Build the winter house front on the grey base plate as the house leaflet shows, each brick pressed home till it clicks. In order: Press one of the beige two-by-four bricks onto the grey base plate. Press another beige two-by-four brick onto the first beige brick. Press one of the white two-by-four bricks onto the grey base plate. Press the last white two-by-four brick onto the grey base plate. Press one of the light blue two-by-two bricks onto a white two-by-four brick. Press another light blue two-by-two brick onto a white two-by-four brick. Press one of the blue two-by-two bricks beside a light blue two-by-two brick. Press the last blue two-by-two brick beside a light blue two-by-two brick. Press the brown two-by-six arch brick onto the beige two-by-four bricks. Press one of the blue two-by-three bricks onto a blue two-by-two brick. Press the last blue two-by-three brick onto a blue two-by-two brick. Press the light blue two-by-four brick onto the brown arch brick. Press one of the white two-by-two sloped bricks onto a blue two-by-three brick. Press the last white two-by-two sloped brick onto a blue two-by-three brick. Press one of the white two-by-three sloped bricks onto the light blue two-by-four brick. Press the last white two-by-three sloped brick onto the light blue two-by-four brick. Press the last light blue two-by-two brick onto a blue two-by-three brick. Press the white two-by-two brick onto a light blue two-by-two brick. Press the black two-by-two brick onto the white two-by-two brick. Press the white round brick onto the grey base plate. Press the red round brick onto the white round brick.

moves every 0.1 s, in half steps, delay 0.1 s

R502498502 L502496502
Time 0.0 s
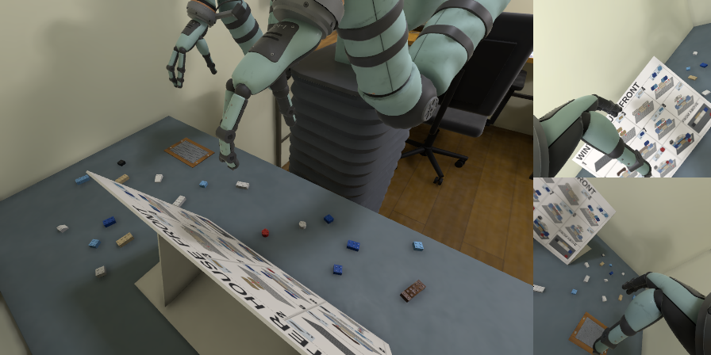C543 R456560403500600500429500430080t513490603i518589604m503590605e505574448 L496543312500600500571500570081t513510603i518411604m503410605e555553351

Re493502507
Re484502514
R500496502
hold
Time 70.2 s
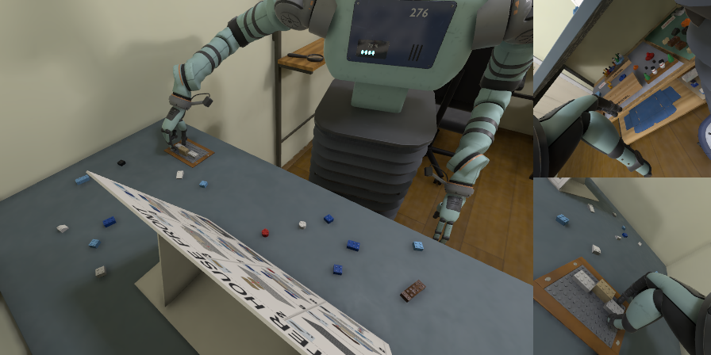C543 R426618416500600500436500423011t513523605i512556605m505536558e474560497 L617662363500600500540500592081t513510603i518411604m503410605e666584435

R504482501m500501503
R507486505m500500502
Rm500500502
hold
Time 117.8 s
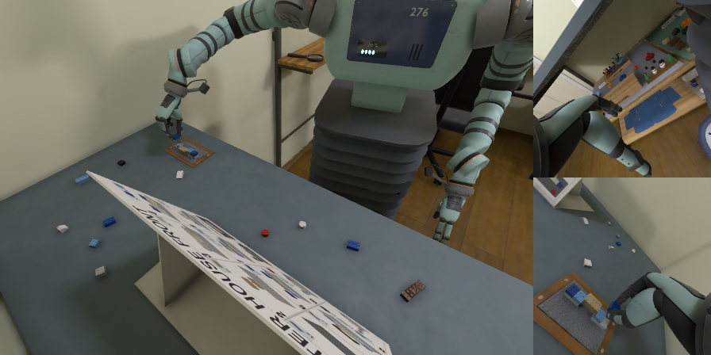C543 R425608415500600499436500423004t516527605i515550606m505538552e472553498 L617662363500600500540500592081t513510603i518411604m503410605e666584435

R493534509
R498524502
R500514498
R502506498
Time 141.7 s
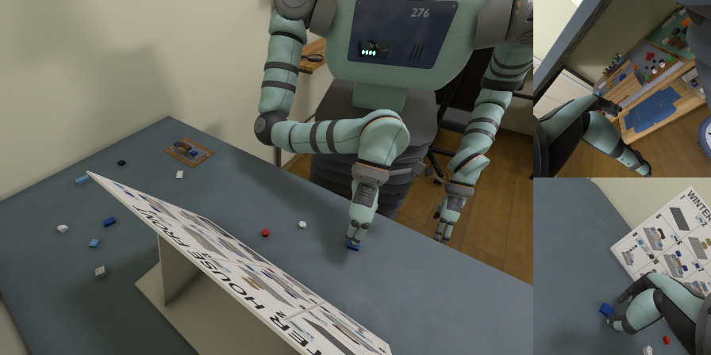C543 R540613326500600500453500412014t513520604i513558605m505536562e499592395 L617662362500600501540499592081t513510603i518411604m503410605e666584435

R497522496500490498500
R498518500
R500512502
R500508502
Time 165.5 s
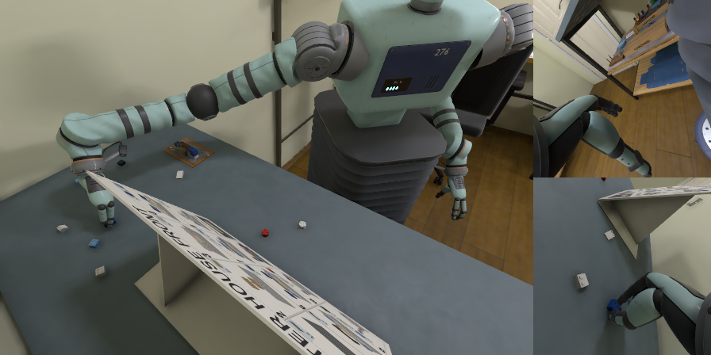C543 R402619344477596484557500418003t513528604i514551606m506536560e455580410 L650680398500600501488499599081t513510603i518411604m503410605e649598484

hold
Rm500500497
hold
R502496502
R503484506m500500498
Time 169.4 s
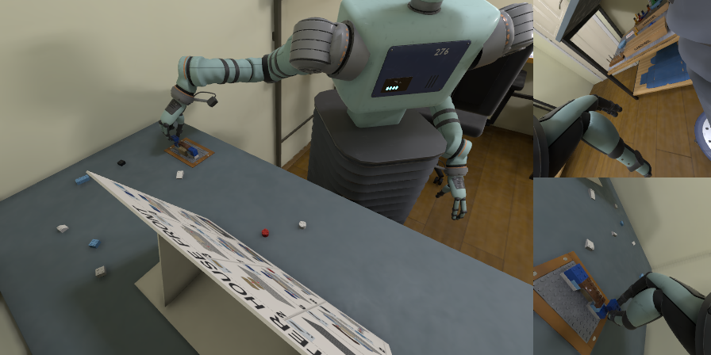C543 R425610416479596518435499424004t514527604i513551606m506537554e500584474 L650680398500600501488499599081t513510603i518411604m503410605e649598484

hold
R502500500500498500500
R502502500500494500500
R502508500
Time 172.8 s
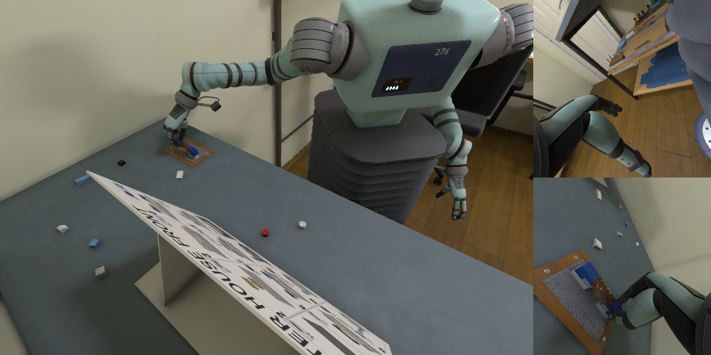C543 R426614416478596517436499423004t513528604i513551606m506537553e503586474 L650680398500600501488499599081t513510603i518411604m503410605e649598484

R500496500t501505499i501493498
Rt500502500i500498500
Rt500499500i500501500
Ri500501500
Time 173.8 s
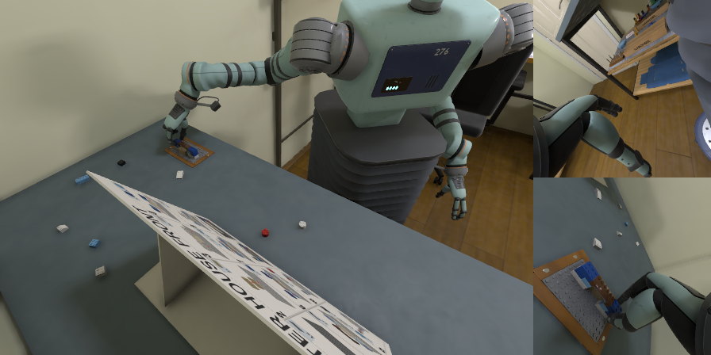C543 R426614416479596517436499423011t512523605i512556606m506537553e503586474 L650680398500600501488499599081t513510603i518411604m503410605e649598484

R502494500i500499500m499499506
R502488500m499499506e496498499
R500482500500500498500e494496501
R500484500490500487500m500500502e487480506
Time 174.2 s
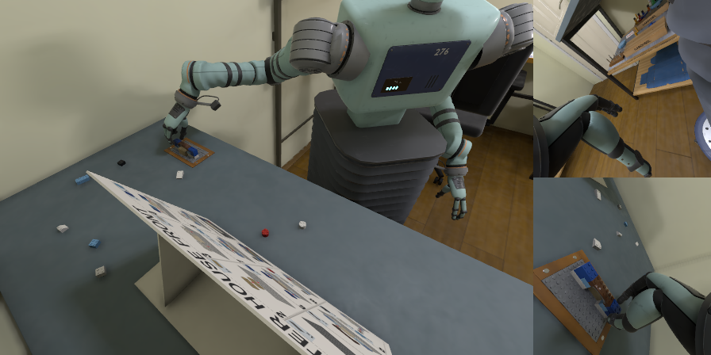C543 R426613416478596517436499423010t512523604i513556605m505536559e502586474 L650680398500600501488499599081t513510603i518411604m503410605e649598484

R499490504481500478500m500500502e489476510
R497492506476500473500e487476508
R497492506478500475500m500501501e486482504
R500494502488500484500e490490501
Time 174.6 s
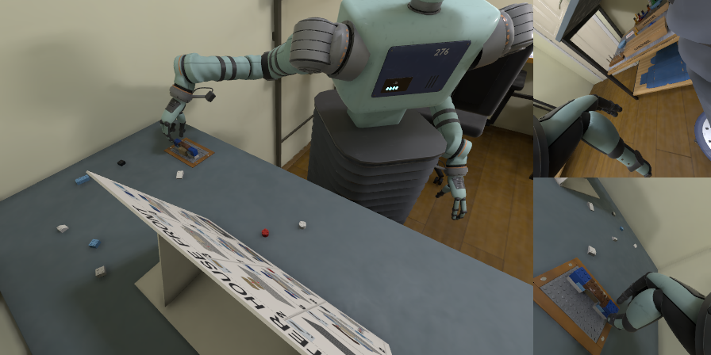C543 R426611417493600506436500423010t512523604i513556606m505536562e500581476 L650680398500600501488499599081t513510603i518411604m503410605e649598484

R502496500495500495500
hold
Rt500503500i500496500
Rt500505500i500494500
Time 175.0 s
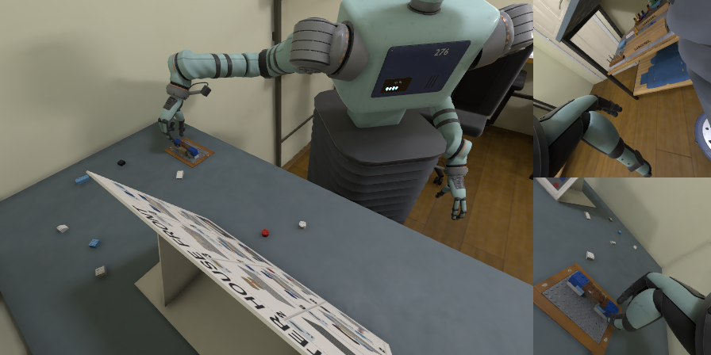C543 R426610417500600500436500423011t512523604i513556606m505537562e499580476 L650680398500600501488499599081t513510603i518411604m503410605e649598484

Rt500505500
Rt500505500i501494500
Rt500505500i501494500
Rt500505500i501494500
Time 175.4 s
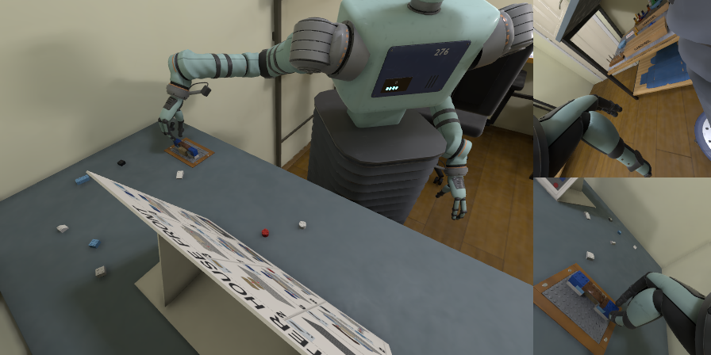C543 R426610417500600500436500423003t513528605i513550606m505537562e499580476 L650680398500600501488499599081t513510603i518411604m503410605e649598484

Rt500505500i501494499
Rt500505500
hold
R500498498t500504498i500495498m500500499
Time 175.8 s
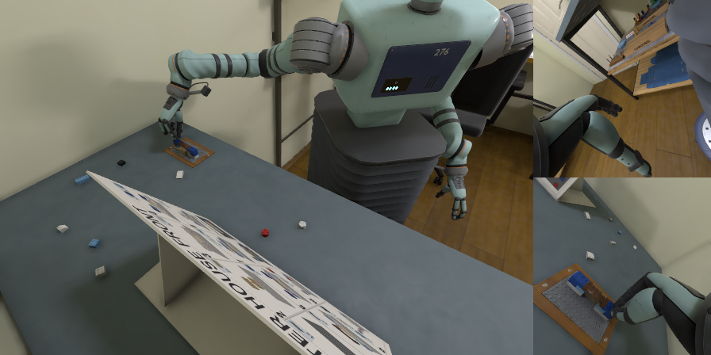C543 R426610417500600500436500423000t513533605i514544605m505537562e499580476 L650680398500600501488499599081t513510603i518411604m503410605e649598484

R500502498t501504498m500500497
R500508500
R500512500m500500497
R500520500t500504499m500500498
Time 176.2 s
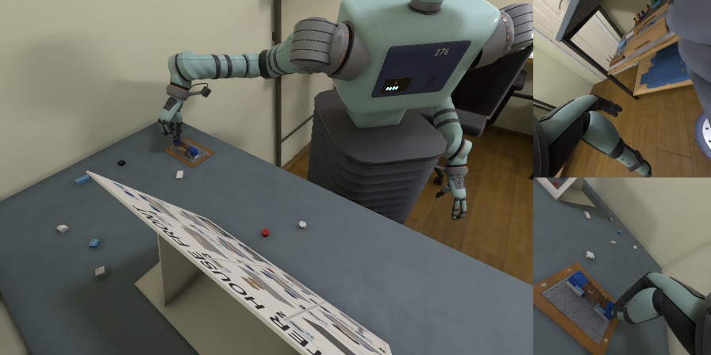C543 R426611417500600500436500423000t513534604i514542605m505537560e499581475 L650680398500600501488499599081t513510603i518411604m503410605e649598484

R498522500t501506498i501495499m500500498
R498522500t501507498m500500498
Rm500500498
Rm500500498
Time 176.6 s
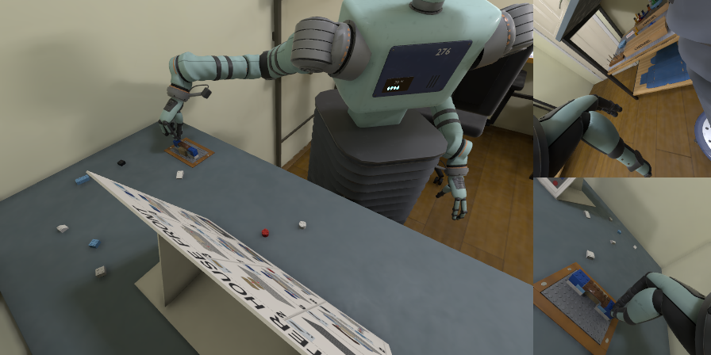C543 R426612417499600499436499423000t513532605i514540605m505537557e499582475 L650680398500600501488499599081t513510603i518411604m503410605e649598484

Rt501510498i501495498
Ri501495498m500500499
hold
Rt501510497
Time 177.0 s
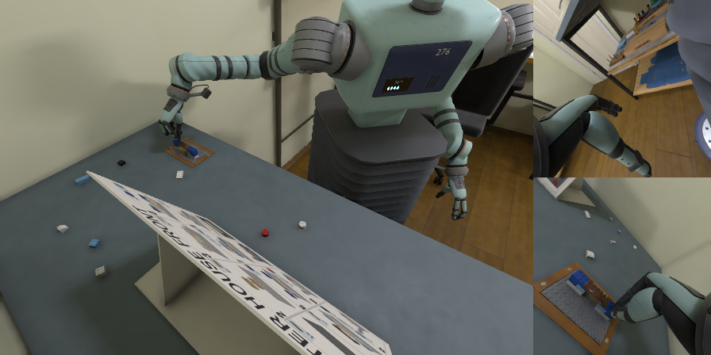C543 R426612417499600499436499423000t512533605i515540605m505537555e499582475 L650680398500600501488499599081t513510603i518411604m503410605e649598484

R500514500i501494498
R502506500
R502496500
R502486498
R495478495500502500500t501505499i500498500m500500501
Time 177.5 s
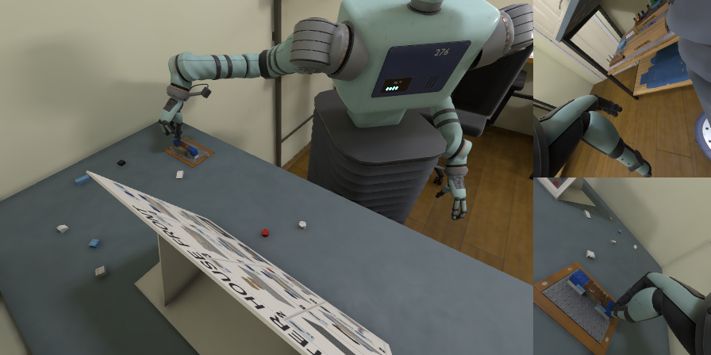C543 R426611417500600500436500423000t512534605i515541605m505537555e499581476 L650680398500600501488499599081t513510603i518411604m503410605e649598484

R486476490500508500500m500500503e481502491
R472482484498520498500m500500504e471518478
R457490478497532496500t501505499i500499500e460512475
R448498473495542497500t501500499i500503501m500500502e456506474
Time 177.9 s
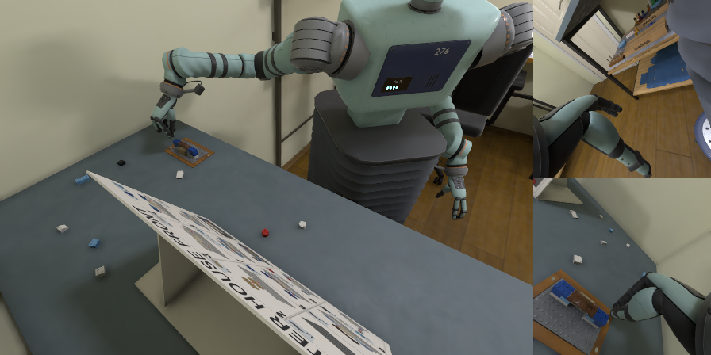C543 R421607414501600498428500430000t512533605i514542605m505537558e495581474 L650680398500600501488499599081t513510603i518411604m503410605e649598484

R443502467494550497500t501493499i499511501m500500503e454506470
R441502466494558497500t500487499i498517501e449504465
R439502466492562499500i498513499e448504461
R441500468492564499500m500500501e449508454
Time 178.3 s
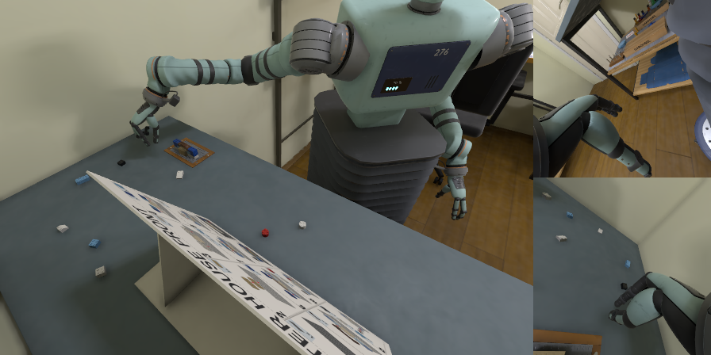C543 R408608407504600493407501464006t513526605i513553607m505537561e484582467 L650680398500600501488499599081t513510603i518411604m503410605e649598484

R443502469490564499500t500496500
R443502467490564501500i500502500
R443502467492564503500
R443502469493564505500
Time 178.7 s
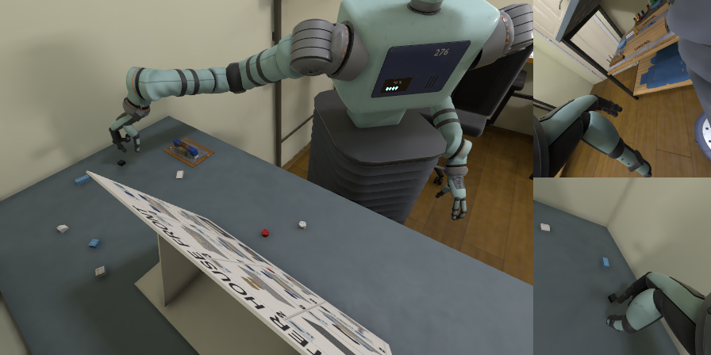C543 R395610400499599485401501511014t512520604i513558605m505537562e473583456 L650680398500600501488499599081t513510603i518411604m503410605e649598484

R445500467493564505500
R445500467493560505500
R445502467493558507500
R450502470495552507500
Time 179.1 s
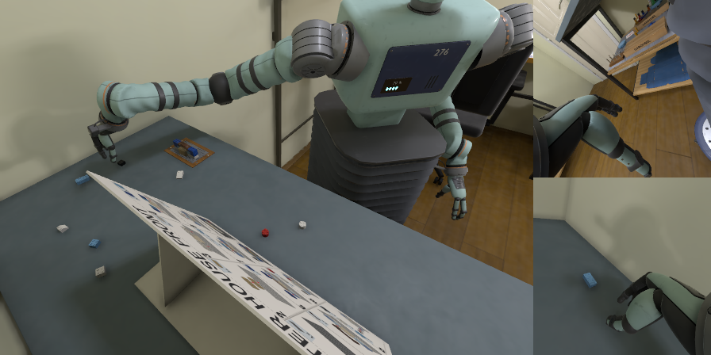C543 R382611392489598481416501555015t512520605i513558606m505537562e463584439 L650680398500600501488499599081t513510603i518411604m503410605e649598484

R454502472497544506500
R460504475497536506500
R467504480499528504500
R476506487499518504500
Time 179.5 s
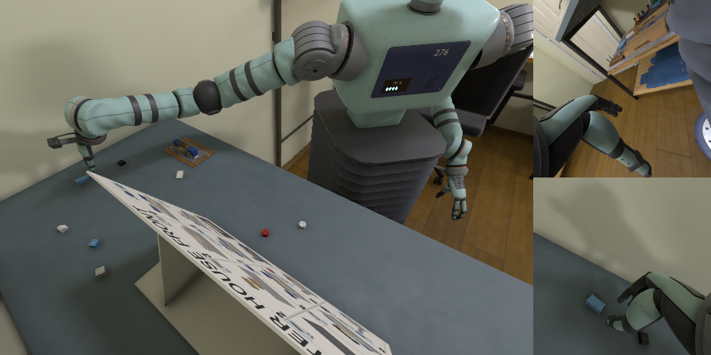C543 R372612386480596483437501578015t512520605i513558606m505537562e456582421 L650680398500600501488499599081t513510603i518411604m503410605e649598484

R487506492501510504500
R495504497500504502500
hold
hold
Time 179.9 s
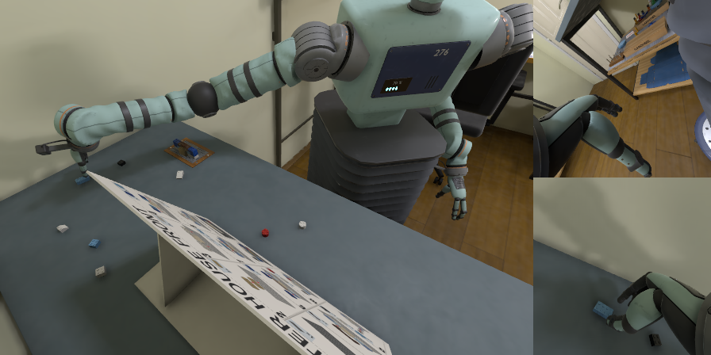C543 R369614384477596484443500582015t512520605i513558606m505537562e455580413 L650680398500600501488499599081t513510603i518411604m503410605e649598484

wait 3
R502496502
hold
R502496502
R502496502
hold
hold
R493504495500494500500
R486512490500490500500
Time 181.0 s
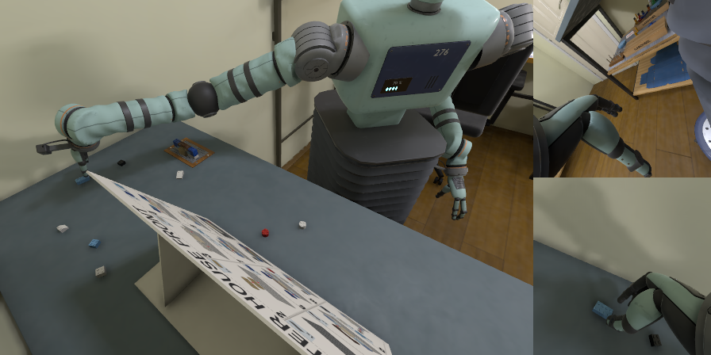C543 R369614385477596484443500582015t512520605i513558606m505537562e455580414 L650680398500600501488499599081t513510603i518411604m503410605e649598484

R489516491
R493516495500498500500
R498512498
R500506500
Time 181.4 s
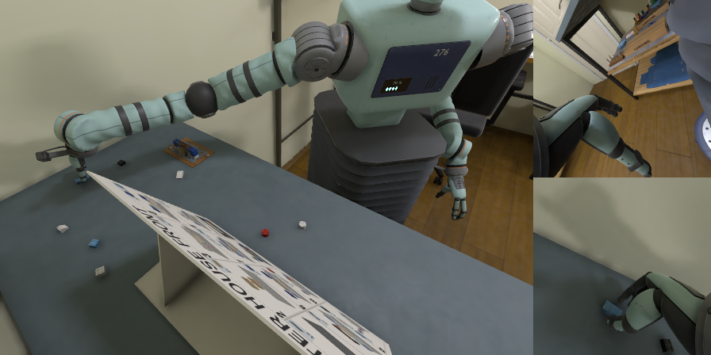C543 R367618383478596484439500579015t512520605i513558606m505537562e454579411 L650680398500600501488499599081t513510603i518411604m503410605e649598484

R502502500
hold
hold
Rt500504500i500496500
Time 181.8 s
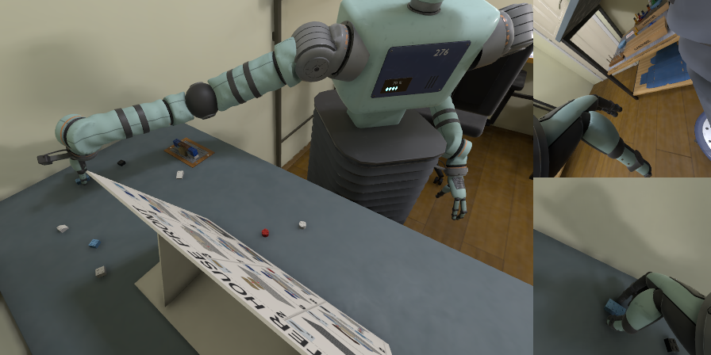C543 R366619382478596483439500579015t512520605i513558606m505537562e454579410 L650680398500600501488499599081t513510603i518411604m503410605e649598484

Rt500506500i500494500
Ri500494500
Rt500505500i500494500
Rt500504500i500494500
